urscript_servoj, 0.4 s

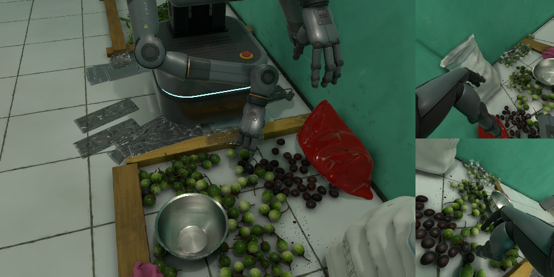R joints 33 11 -76 84 2 -98 118, 475 26 127, 0 0 -100, 77 -64 0, 22, tips 17 20 123, 26 73 125, 6 44 75, -13 40 67. L joints 33 14 -23 121 8 -112 36, 548 103 449, 0 0 -100, -100 0 0, 96, tips 17 13 122, 29 -106 123, 6 -107 125, -18 -107 121. Torso joints 62. Camera 1137 -322 883, -68 21 -70, 28 96 1
servoj([0.5828, 0.1999, -1.3227, 1.4653, 0.0335, -1.7135, 2.0582]) # right
rq_move(197) # right
set_thumb([0.017, 0.020, 0.123]) # right
set_index([0.026, 0.073, 0.125]) # right
set_middle([0.006, 0.044, 0.075]) # right
set_ring([-0.013, 0.040, 0.067]) # right
servoj([0.5737, 0.2387, -0.4036, 2.1056, 0.1358, -1.9472, 0.6336]) # left
rq_move(0) # left
set_thumb([0.017, 0.013, 0.122]) # left
set_index([0.029, -0.106, 0.123]) # left
set_middle([0.006, -0.107, 0.125]) # left
set_ring([-0.018, -0.107, 0.121]) # left
set_torso([0.062])

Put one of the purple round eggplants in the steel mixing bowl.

servoj([0.6859, 0.2315, -1.4633, 1.4341, 0.1778, -1.6547, 2.1876]) # right
set_thumb([0.017, 0.019, 0.123]) # right
set_middle([0.006, 0.044, 0.076]) # right
set_ring([-0.013, 0.041, 0.067]) # right
servoj([0.5727, 0.2388, -0.4039, 2.1056, 0.1357, -1.9463, 0.6336]) # left
